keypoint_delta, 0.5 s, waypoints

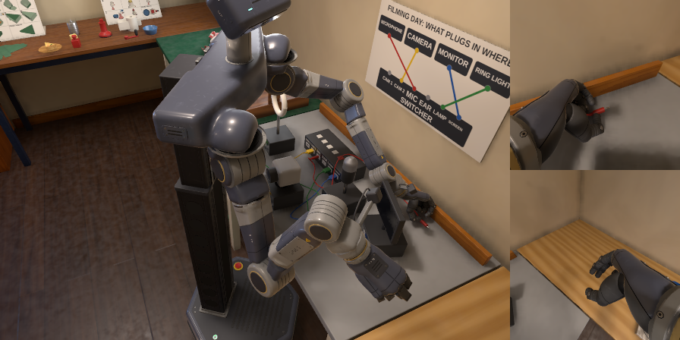R 275 693 421, 32 90 28, 66 0 -75, 29, tips 15 25 124, 23 69 126, 6 69 125, -10 40 66, -21 39 60. L 578 988 836, 26 86 -44, -92 8 -38, 9, tips 17 -30 106, 18 -64 108, 7 -44 74, -10 -40 66, -21 -39 59. Base. Camera 1011, -1 67 75, 100 1 0

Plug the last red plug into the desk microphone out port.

R500500500t500500500l500500500 L505507500497499500490500495t500500500i500500500m500500500r500500500l500500500 B500500500
